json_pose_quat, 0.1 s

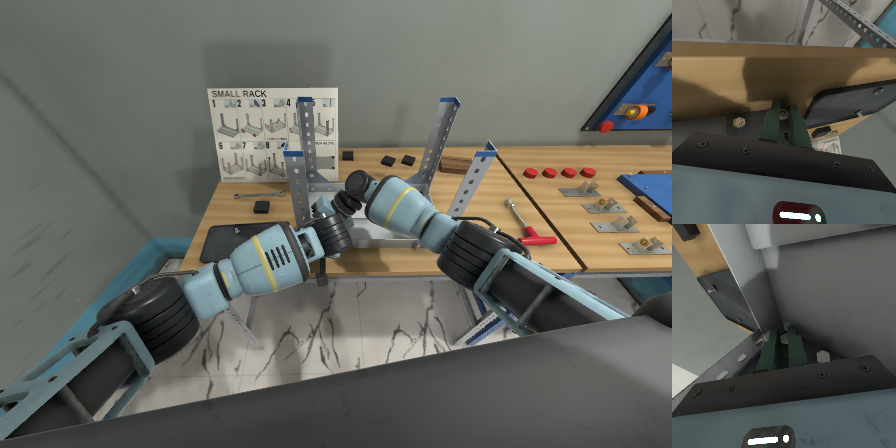R 579 -14 24, -12 71 -69, -12 -70 -70, 12. L 544 -3 21, 49 26 -83, 16 91 38, 12. Base. Head -10 49. Camera 140 -13 576, 65 -11 -75, -17 -99 0
{"right": {"position": [0.579, -0.014, 0.024], "rotation": [0.384, -0.919, 0.035, 0.078], "gripper": 0.012}, "left": {"position": [0.544, -0.003, 0.021], "rotation": [0.236, 0.128, 0.949, 0.168], "gripper": 0.012}, "base": [0.000, 0.000, 0.000], "head": [-0.172, 0.850]}

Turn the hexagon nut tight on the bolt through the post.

{"right": {"position": [0.578, -0.013, 0.023], "rotation": [0.384, -0.919, 0.034, 0.078], "gripper": 0.000}, "left": {"position": [0.543, -0.004, 0.021], "rotation": [0.236, 0.138, 0.938, 0.215], "gripper": 0.000}, "head": [-0.175, 0.850]}
